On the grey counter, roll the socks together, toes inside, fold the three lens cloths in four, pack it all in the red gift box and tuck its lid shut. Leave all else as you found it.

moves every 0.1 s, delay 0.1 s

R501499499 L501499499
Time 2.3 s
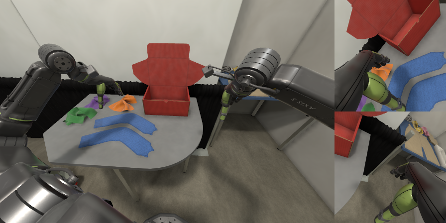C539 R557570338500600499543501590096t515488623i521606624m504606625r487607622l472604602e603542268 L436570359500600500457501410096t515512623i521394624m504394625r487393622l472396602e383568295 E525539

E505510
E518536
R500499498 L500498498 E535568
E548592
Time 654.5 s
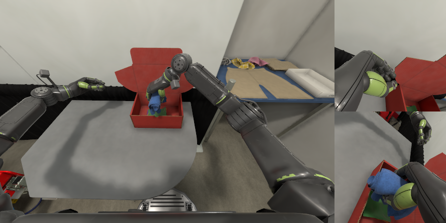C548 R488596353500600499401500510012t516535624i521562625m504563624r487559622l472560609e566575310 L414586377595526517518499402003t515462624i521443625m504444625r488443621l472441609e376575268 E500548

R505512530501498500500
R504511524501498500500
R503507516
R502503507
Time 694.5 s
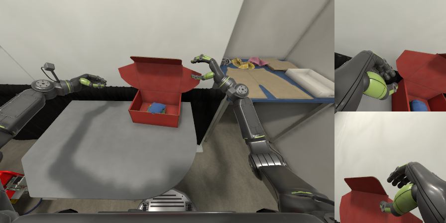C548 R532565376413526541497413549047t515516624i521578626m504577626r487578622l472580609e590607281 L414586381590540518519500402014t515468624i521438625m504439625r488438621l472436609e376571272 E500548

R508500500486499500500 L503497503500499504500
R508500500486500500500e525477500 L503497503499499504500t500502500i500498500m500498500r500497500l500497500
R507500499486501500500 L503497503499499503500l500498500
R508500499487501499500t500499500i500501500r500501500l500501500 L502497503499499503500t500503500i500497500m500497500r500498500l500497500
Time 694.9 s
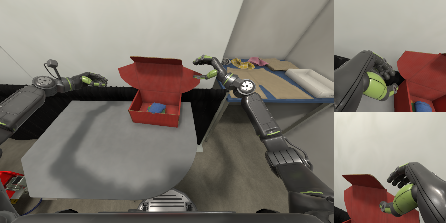C548 R535565376413535534496426567047t515516624i521578626m504578626r487578622l472580609e601598280 L415585382587545518521500402018t515470624i521436625m504437625r488436621l472434609e376569273 E500548

R508500499486502499500 L503496504499498503500i500498500
R508501500485505499500m500501500 L503496504499498503500t501503500i500497500m500497500r500498500l500498500
R509502500485507499500t500499500 L503496503499498503500
R509503499485509499500l500501500 L503497503499497504500t500502500i500498500m500498500r500497500l500498500
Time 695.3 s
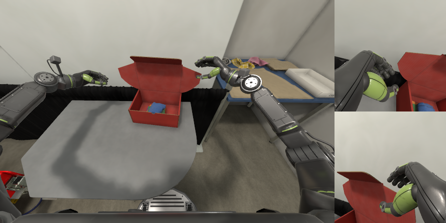C548 R538567377415544529500444583049t515515624i521579626m504579626r487579622l472581609e613583279 L416584385584550520523499403025t515473624i521433625m504433625r488433621l472431609e377567275 E500548

R509503499485511498500 L503497503499496504500
R509503499485512498500t500499500i500501500r500501500 L503496504499496503500t500503500i500498500m500498500r500497500l500497500
R508504499486513499500 L503497504499496503500
R508505500486514499500m500501500 L504498504499496503500t500503500i500497500m500497500r500498500l500497500
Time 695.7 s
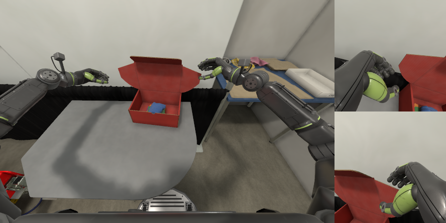C548 R542569377421553532513463592050t515515624i521579626m504579626r487580622l472582609e617575278 L417583387581554524529499404029t515475624i521431625m504431625r488430621l472428609e377565276 E500548

R507505501488514499500 L505496505499495503500
R506504500489514499500t500499500i500501500r500501500l500501500 L505497505499495502500t500502500i500497500m500497500r500498500l500498500
R505505500491513499500 L504497505500495502500
R504505500493513500500 L504498504501495502500t500503500i500498500m500497500r500497500l500497500
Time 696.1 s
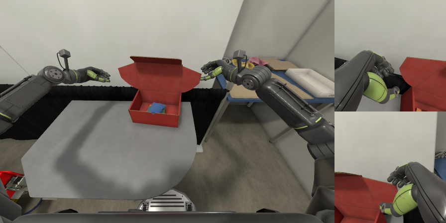C548 R545572377428559537529478593051t515514624i521580626m504580626r487580622l472582609e616575279 L418583389577558528535499406034t515477624i521429625m504429625r488428621l472426609e377563277 E500548

R502505500496512501500 L505498505501495501500
R501505500498511502500 L505498506501495500500t500503500i500497500m500498500r500497500l500497500
R500506501499511503500 L506499507501494500500i500498500
R500507502500511504500 L507499507501494499500t500503500i500497500m500498500r500497500l500497500e503495505
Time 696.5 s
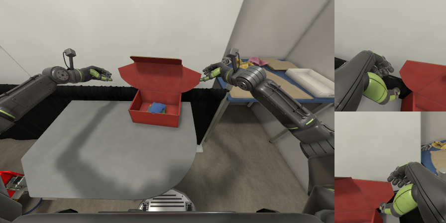C548 R546574378435561545546485588052t515513624i521580626m504580626r487581622l472583609e613578281 L420583392574558534541500409039t515480624i521426625m504426625r488425621l472423609e378562279 E500548

R499508503501512505500 L508499508502493497500
R500508505501513506500e489513505 L508499508503493496500t500503500i500497500m500497500r500497500l500497500
R500508506501514508500e487514506 L510500509503493496500
R500508506502515509500e484516507 L510500510503492495500t500503500i500497500m500497500r500497500l501497500
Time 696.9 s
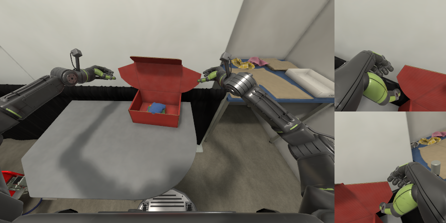C548 R546578380440556557562488578052t515513624i521580626m504580626r487581622l472583609e609583283 L423583396572555543550501414044t515483624i521423625m504424625r488423621l472420609e379561281 E500548

R499509507502515510500 L511500510504492494500
R499508508502515510500 L511500509504492493500t500503500i500498500m500498500
R500506506502512508500 L509499508504493494500
R500504503501508505500 L507499505503495496500
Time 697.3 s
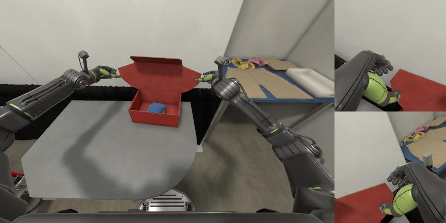C548 R546582385447545572580498560052t515513624i521580626m504580626r487581622l472583609e600592286 L428583402571545555561500421050t514486624i521420625m504420625r488420621l473417609e383566284 E500548

R500501501501504503500 L504498502
R500500499
hold
R501499499
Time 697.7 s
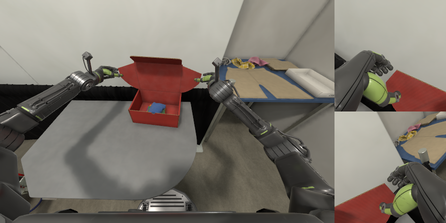C548 R546583386450542575583500556052t515513624i521580626m504580626r487581622l472583609e599593286 L429583403570542558563500423052t514487624i521420625m504420625r488420621l473417609e384567285 E500548

L500499499
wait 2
R500499500 L500499498
hold
L500499499
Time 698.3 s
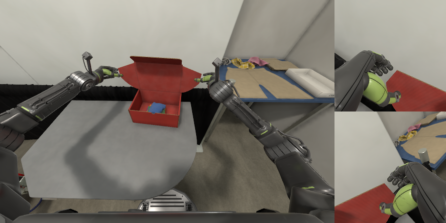C548 R546583386450542575583500556052t515513624i521580626m504580626r487581622l472583609e599593286 L429583403570542558563500423052t514487624i521420625m504420625r488420621l473417609e383567285 E500548

hold
hold
R499500500i500499500r500499500l500499500 L503500500t501499500
R497502502500501500500t500501500m500499500r500498500l500498500 L506501502r500501500l500501500
R495503505t501506500i500497500m500498500 L508502504500499500500t501494500i500503500m501501500
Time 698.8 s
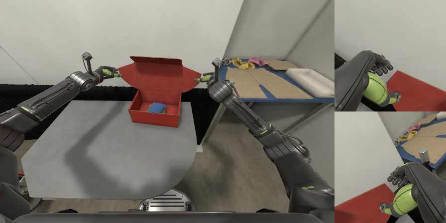C548 R546583386450542575583500556052t515513624i521580626m504580626r487581622l472583609e598593287 L429583404570542558563500423052t515487624i521420625m504420625r488420621l473417609e384567285 E500548

R494504506t500501500i500499500m500499500r500498500l500498500 L509503505t500498500m500502500r500502500l500503500
R494504507t501506499i500497499m500498499 L510504504t500495500m500501500
R493504506t500502500i500496500m500496500r500496500l500496500 L510504504t500498500i500503500m500504500r500504500l500504500
R493503506t500505500i500497500m500498500l500497500 L511504504t500497500i500502500m500501500
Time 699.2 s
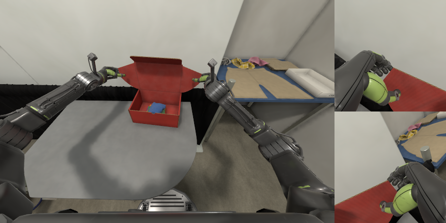C548 R543585389450542576583500555047t515517624i521578625m504578625r487578622l472580609e595594288 L432585406570542558564500423046t515483624i521423625m504421625r488421621l473420609e386569287 E500548

R493503506t500502500i500497500m500496500r500496500l500496500 L511503504t500492499i500505499m500502500r500504500l500504500
R494503505t500504500m500499500 L509502503t500500501i500501500l500502500
R496502503t500499500i500499500 L506502501t500495500i500503500m500502500
Rt500506499i500497500m500499500 Lt500502501i500500501m500503501
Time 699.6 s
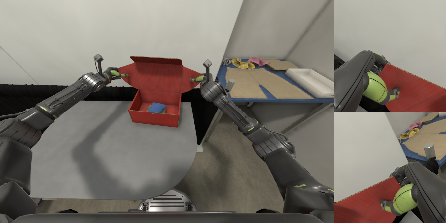C548 R540587392450542576584500555038t515521624i521574625m504575625r487574622l472576609e591595290 L436587408570542558564500423038t515478624i521426625m504424625r488426621l473424609e390572290 E500548

Rt500499500i500499500 L502499499t500495499i500503500m500501500
Lt500502500i500499500m500502500
Ri500501500 Li500499500
Li500499500
hold
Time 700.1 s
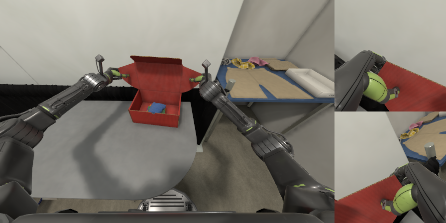C548 R540587393450542576584500555037t515521624i521573625m504574625r487574622l472576609e591595291 L437587408570542558564500423037t515479624i521426625m504427625r488426621l473424609e390572290 E500548

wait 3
R501499498t500502500r500496500l500497500 L500498497t500498500i500501500r500504500l500504500
R500499496t500507499i500497500m500498500r500494500l500495500 L500498495t500493499i500504500m500501500r500506500l500506500
R500498494t500504500i500496500m500495500 L499498493t500496500i500505500m500505500r500504500e496496497
R500498493t500504500i500496500r500495500l500495500 L498498491t500496500i500505500r500504500l500505500
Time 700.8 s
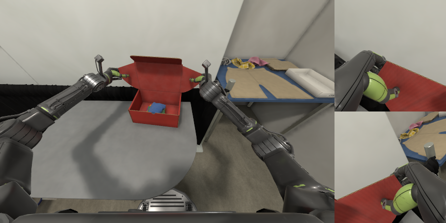C548 R539587392450542576584500555033t515524624i521572625m504573625r487570622l472572609e591595290 L437587407570542558564500423033t515476624i521429625m504427625r488430621l473428609e389572290 E500548

R500499493500501501500t500502500i500496500m500495500l500496500 L498498491500499500500t500498501i500505500m500505500r500504500
R500500493500502501500t500503500i500496500m500495500r500496500l500496500 L500500491499497500500t500497500i500505500m500505500r500504500l500503500
R500499493500502500500t500503500i500496500m500495500r500499500 L500499490500496501500t500497500m500504500r500499500l500502500
R500499493t500500501i500496500m500496500l500497500e501499500 L500499490500497501500t500497499m500501500r500501500l500503500
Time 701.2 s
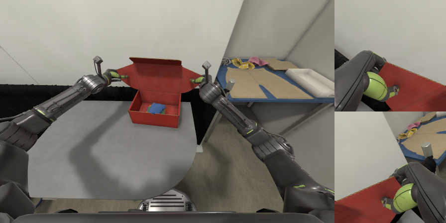C548 R539587389451542577585500553025t515527624i521567625m504566625r487566622l472568609e591596289 L436587404568543560566500425023t515473624i521435625m504434625r488433622l473432609e387572287 E500548

R499499493500501500500t500504499i500499499m500500499r500498499l501496500e501499500 L500499491500497500500t500491498i500504499m500501499l500502500
R500499494500502500500t501511497i500496499m500499499r500497499e499501500 L501499491500497500500t500493499r500501500l500502500
R499500494500502500500t501516495i500495498m500499499r501496499e498502500 L501499490500497500500t500494499r500502500l500504500
R499499494500502500500 L500499491500497500500t501495499i500502499m500501500r500502499
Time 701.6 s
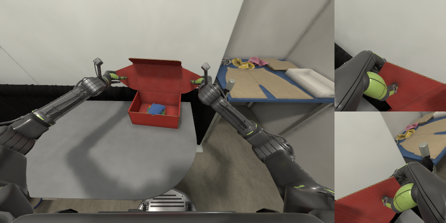C548 R539587387453542578586500551016t515532623i521562624m504564624r487566622l472564610e591597289 L436587400565543563570500429015t515467623i521439625m504435624r488432622l472435609e385574284 E500548

R499499494t501512497i500495499m500496500l500498499 L501499491500497500500t501494498i500503499m500502500r500503499
R499499494500502500500m500497499 L501499491500497500500t501493498i500503499r500503499
R499499494t501509498i500497500m500497500 L501498491500497500500t501492498i500503500m500502500
R499499494t501510497i500497499m500497499 L501498490500497500500t501492497i500503499r500503499
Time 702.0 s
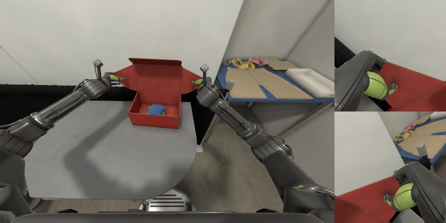C548 R538587385455542579587500550008t515537622i521558623m504561624r488567622l472563609e591597289 L436587397562543566573500431010t515464623i521441624m504437624r488432622l472438609e385575283 E500548

R499499494500501501500i500496499 L502498490500497500500t501492497i500503499r500504499
R499499494500502501500i500496499m501497499 L503498491500497500500t501491497i500506498m500503499l500502500
R498499494 L503499491500497500500i500504499
R498499494500501500500t502509497 L503499491500497500500
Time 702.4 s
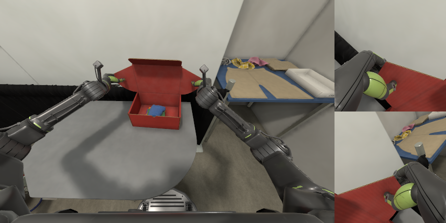C548 R538587383456542579587500549005t515538622i521557623m504560624r488566622l472562609e590598288 L436587393559543568576500434006t515462622i521443623m504439624r487433622l472439609e384576281 E500548

R497499495500502500500t502509497m500497499 L503499491500497500500m500502500r500505499l500501500
R497499495r500495498 L503498491500497500500l500501500
R497499495500501500500 L504498491500497500500m500503499
R497499495500501500500m500496499 L504499491500497500500t501493498i500503500r501505499l500501500
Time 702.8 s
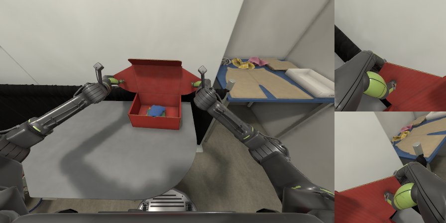C548 R537588381457542580588500547003t515540622i521556623m504560624r488566622l472562608e589599288 L436587390556543571578500438003t515460622i521444623m504440624r487434622l472441609e383577280 E500548

R497499494500501500500i500497500r500496499 L505499491500497500500
R496499494500501500500 L505499491500497500500m500503499
R497499496500501500500 L505499493500497500500i499503499m500504499r500505499l500501500
R497499497t501507498i499496499m500495499l501501501 L504499495i499504499
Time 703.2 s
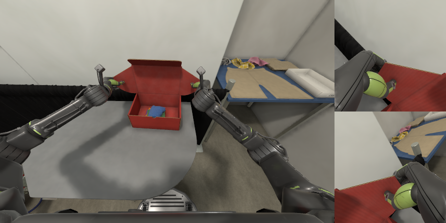C548 R535588379459542581589500546002t515541621i521556624m504560625r488566622l472561608e588600289 L437588387553543573581500442002t515459622i521445624m504440624r488435621l472442609e383578279 E500548

Rm500494498 Lt501494498m501505499l501501500
Rt501507498i499495498
Rt501508498m500494498l502501500 L503499499t501493498i500504499r501505498
Rl502500500
Ll500501500
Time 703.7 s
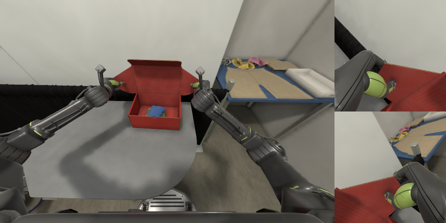C548 R535588379459543581589500545001t515541622i520555624m504559625r488566622l472560609e588600289 L437588386552543574582500442001t515459622i520445624m505441624r488436621l472443609e383579279 E500548

R498499498501501501500t501507497m500493497l502501500 L504499497500499500500m500505498r500504499
R496500496 L505499495t501494498r500503499
R494500493500502500500t501506498 L507499493501498500500
R493500492500502500500 L508499491501497500500t501495499e502500503
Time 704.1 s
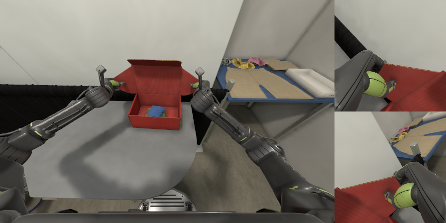C548 R534588378460542582590500544001t515542622i520556624m504559625r488566622l472559608e586601289 L438588385551543575583500444000t515459622i521445624m505442624r488437621l472445609e383579279 E500548

R492499492501502501500l502503501e493501503 L509499490500496499500l501499501e503501504
R491499492501502501500 L510499490500496500500
R490499493500502500500i500494498 L511499491500497500500i500506498m500506497l502499501
R490499493500502500500t500504498l502503501 L511499492500497500500t500496499
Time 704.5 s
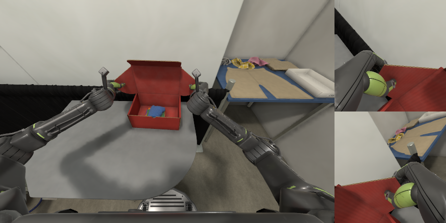C548 R532588375463542583592500540000t515543622i520556624m504560625r488565622l472558608e584601290 L440588381546542578586500449000t516458622i521444625m504441625r488437621l471446609e384580280 E500548

R490500494500502500500i500493498m501492497l503504501 L512498492500497500500m500507497l502497501
R490500494501502501500l503504501 L512499492501497500500i499508497
R489500495501501501500t500503499 L513499492501498500500t499497499l503495501
R489499495500501500500i500491497m500491496 L514499492500498500500t499498499i499509497l504494501
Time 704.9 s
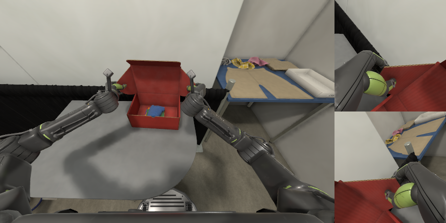C548 R529588373467542585593501536000t515544621i521557625m504560625r488564622l471556608e579603291 L443588378541542581589500455000t516456622i521443625m504441625r488438621l471450608e387583282 E500548

R489499496t500502500 L514499493500498501500m500508496r500501500
R489500497501500499500l504506501 L513499494500499501500i500511496r500499501
R489500497 L513499495500499500500t501495498i500509497m500504498l501500500
R489500497500500500500i499493497e493498504 L513499495500499500500t501492498i500508498m500500501
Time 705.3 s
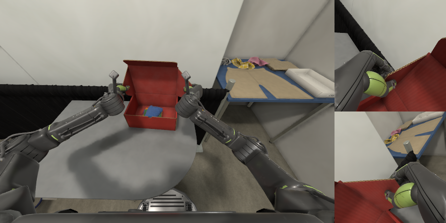C548 R525588372469542585594500534000t515543622i521556624m504559625r488564621l471556608e576603292 L447588376538542582591500458000t515460623i520444625m504446622r488439621l473444609e390584284 E500548

R489500498r500499500l505506501 L514499496t500491497i500507498r500501500
R488499499t500503499i499492497 L515499497500500500500
R488500499500500499500i499490496l505508502 L515500497500500500500t498494498i499509497
R488499499t500502499r500499500l506510502 L516500497t498497499i499509497
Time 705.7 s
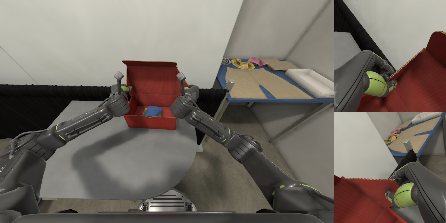C548 R521589371470542586594501533000t515544622i521558625m504559625r488563621l470553607e571603294 L451588374535542584592500462002t516459623i521441626m504443624r488439621l472446609e395587288 E500548

R490499499t501504499i499491497m501494498r500499500l502506501 L513499498500501500500t498498499i499508497
R494499499501500500500t501507498m500498500l499502500 L509500499m500501499e504499505
R497499499t501508497r500499500l498501500 Lt499498499i500506498
Rm500499500l499500500 Lt499497499i500509497
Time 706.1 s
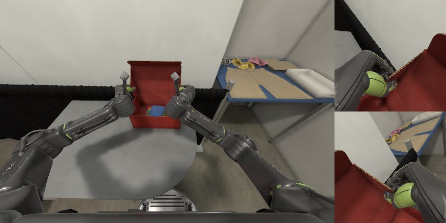C548 R517589371471542586595500532000t515540623i520556625m504554624r488562621l473562609e568603294 L454588374534542584593500462002t515460623i520442626m504444624r488439621l472446609e397587289 E500548

R500499500t500506498i500494498m501500500r500499500 Lt499493498i500511496
Rt500505498 Lt499492498m500502500
hold
Ri500493497r500499500 Li499510497
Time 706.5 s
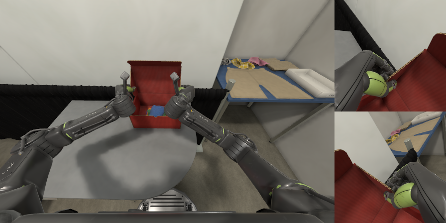C548 R517589371471542586595500532001t515540623i520556625m505555624r488561621l472562609e568603295 L454588374534542584593500462001t516460623i521442626m504444624r488439621l472446609e397587289 E500548

Rt500507498i500492497m499500500 Lt499495498i499508497m500501499
Rt500508497m499499500 Lt499498499i500507498
Rt500509497i500492497r500499500 Lt499500500i500506498
Lm501500500
Rt500508497 Lt499497499i499509497
R500499499
R500501497 L503501497i500508497
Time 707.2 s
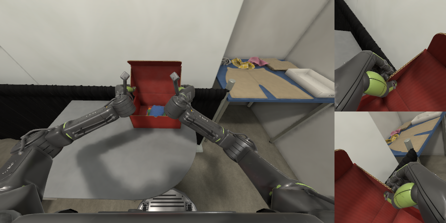C548 R517589371471542586595500532000t515540623i521556624m504555624r488559621l472562609e568603294 L454588374534542584592500462003t515461624i521442626m505444624r488439621l472446609e397587289 E500548

R500503495499499500500 L503503495i500509497m499501500
R500504493t500507498m500501500r500499500 L503504493499501500500t500495499i500510497
R500506492498499500500 L503505492t500494498
R500507492 L503507491498501500500t500495498i499508497
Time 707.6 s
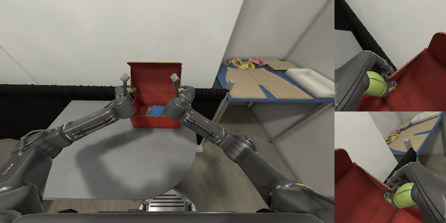C548 R517590370471542586595500532001t516540623i521556625m504555625r488559621l472562609e568604294 L454589373534542584593500462002t515461623i521442626m504444624r488439621l472446609e396587289 E500548

R500508492498500500500t499506498i499493498m501498500r500499500 L502507491t500497499
R500508492 L502507492498501500500t500499500i499507498m501500500
R500509493498499500500 L503508493498501500500t501498499i500509497
R500509493t499505498i500494498m500500499 L503508493498501500500t501496499
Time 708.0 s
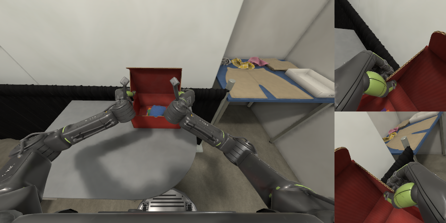C548 R517593366471544585595501532001t515540623i521557625m505555625r488558621l472562609e569607292 L454593369534544583593499462003t514461624i521442626m504444624r488439621l472446609e396589287 E500548

R500509494498499500500t499503499i500495499e503502497 L503508493498501500500t501497499i500507498
R500509494t499502499i500496499m499501500e503501498 L503508493t500496499i499508497
R500510494498500500500t499503499m499500500 L503509494498501500500t500495499
R500510494498500500500t499504499i499495498 L502510494
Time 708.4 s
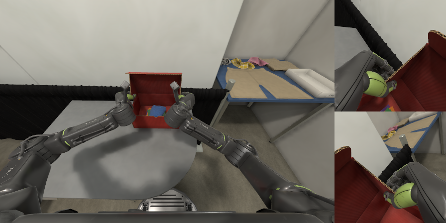C548 R517596364470545584595502533002t515539623i521557625m504555624r488558621l472562609e570607291 L454595367534545582593498462003t515461623i522442626m505444624r488439621l472446609e395590286 E500548

R500510495498500500500m500499500 L502510494498501501500
R500510495498499500500 L503509494498502501500t501497499i499507498
R500510496498499500500 L503509495498502500500t501498499e498499498
R501508497t500503499 L503507496498501500500t501499499i499506498
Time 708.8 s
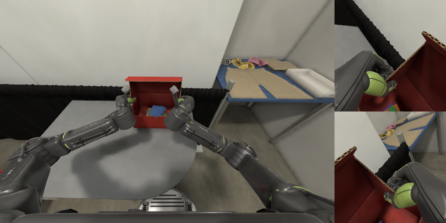C548 R517600362470547583595502532002t515539623i521557625m504555625r488558621l472562609e570609289 L454599365534547581593498462002t515461624i521442625m505444624r488439621l472446609e395591284 E500548

R501506498499500500500t500502499i500496499 L502505497
Ri500497499m500501500 Lt500497499i500507497
Rt500502499 L502501499499501500500t500493498i500509497
Rt499503499i500496499 Lt500491498i500510497m500501500
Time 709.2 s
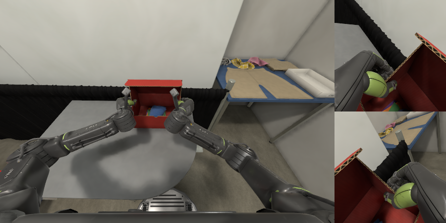C548 R517602361470548583595503532002t515539623i521556625m504555625r488558621l472562609e570610288 L454602364534548581592498462003t516462623i521443625m505444624r488439621l472446609e394591284 E500548

Rt500506498i500495498m500499499
Rt500509497i500493497m500498499r500499500
Lt500495498i499509497
Rt500509497i499492498 Lt499500499i499507497m499499500
R501501499r500499500l500499500 L502501499t499501500i499506498r500499500
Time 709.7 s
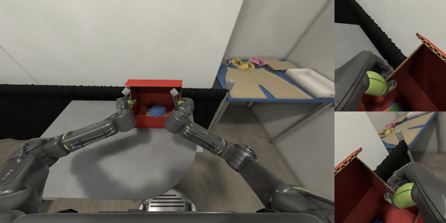C548 R517603361470548583595503532001t515540623i521556624m504554624r488557621l472562609e570610288 L454602364534548581592497462001t516460623i522442626m505445624r488439621l472446609e394591284 E500548

R501503498i499492497 L502503498t499501500i499504498m500498500
R501505498 L501504498t500497499i499506498m500499500
R501505498t500505498i500496498 L501504498t500497499i500504499
R501504498t500501500i500500501l500501500 L500503498t500499500i500501500m500501500r500501500
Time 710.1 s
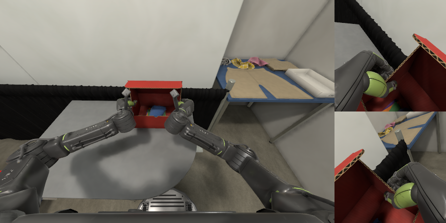C548 R517604361470548583595503532000t515540623i520556625m504554624r488556621l472561609e571611287 L454603363535548580592497462004t515462624i521443625m504443624r488438621l472446609e394592283 E500548

R502502499t500498500i500503501m500502500r500503500l500503500 L499502498t500503500i500497500m500498500r500498500l500497500
R503500499t500495500i500504500m500505500r500505500l500505500 L498499499t500505500i500495500m500496500r500496500l500495500
R504497499t500498500i500501500m500502500r500502500l500502500 L498497499t500502500i500499500m500498500r500498500l500498500
Rt500497500i500502500m500503500r500503500l500503500 Lt500503500i500499500m500498500r500497500l500498500
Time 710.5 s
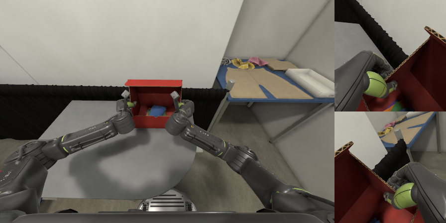C548 R518605360470548582594503533007t515537623i520560625m504557624r488560621l472565609e572611286 L453604363535549580592497461010t515465623i521438626m504441624r488436621l472443609e393592282 E500548

Rt500491501i500508500m500509501r500509500l500506500 L500497499t500508501i500493500m500492501r500494500l500492500
Rt500490501i500510499m500510501 Li500491499r500496500l500491500
Ri500509499 Lt500507501i499492499m500493501l501490500
Ri501506500 Lt500504500i499495499l500493500
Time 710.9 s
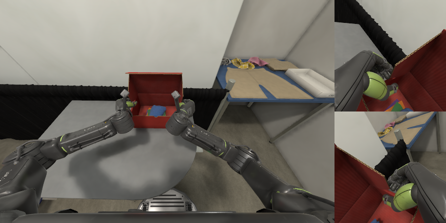C548 R518605360470548582594503533021t515530624i521567625m504565625r488567621l472570609e572611286 L453603363535549580592497461022t515471624i521433626m504435625r488431621l472437609e393591282 E500548

Rt500498500i501500500l501500500 Ll500495500
Ri500497500 Li500501500m500499500
R501498498m500501500 L500496500i500504501l500499500
R501496495i500498500 L500491501
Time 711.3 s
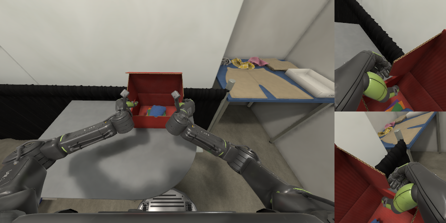C548 R518605360470548582594503533028t515526624i521570625m504568625r488569621l473571609e572611286 L453603363535549580592497461029t515474624i521428625m504432625r488432621l472429609e393591282 E500548

R502495491t500501500i500501500r500499500 L500486502t500499500i500504500m500501500r500501501l500501500
R504494488t501506499i500499500m500499500r500495500l500496500e499506494 L501483502t500496500i500500499r500504501l500504500
R505492487t501510498i500496499m500497499e497509491 L501482502t501492499i500502499m500502500
R505491488t501512497i500494499m500496499r500501500l500499500e497507492 L500484502t501488497i500504499m500503499
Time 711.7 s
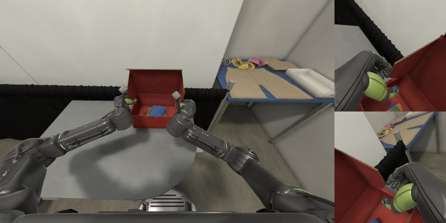C548 R519602357470548582594503533025t515529624i521569625m504568625r488566621l473569609e571613284 L453598364535549580592497461026t515472624i521431625m504432625r488434622l472431609e393589284 E500548

R506491491500500500500t500506499i500496500r500502500e499504495 L500488502t501493498i500503499
R507491494500499499500t499493502i500500501m500500501 L500494501t500493498i500504499
R508490496500497498500t499495502i500502501r500499500l500499500 L500497500t499500500i500501500
R509489497500495497500t499493502i500500501m500500501 L499498499t500497499i500502500
